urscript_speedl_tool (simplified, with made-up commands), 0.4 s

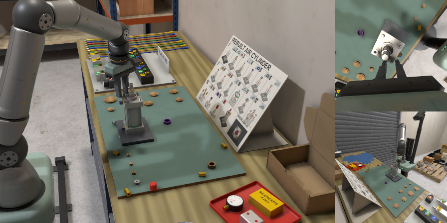R -171 636 1280, 0 100 0, -63 0 -77, 24. Base. Camera 1667, 0 49 87, 100 1 0

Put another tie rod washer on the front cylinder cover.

speedl(in_tool([0.000, 0.000, -0.010, 0.00, 0.00, 0.00]), a=5)
rq_move(199)
set_base([0.000, 0.000, 0.000])
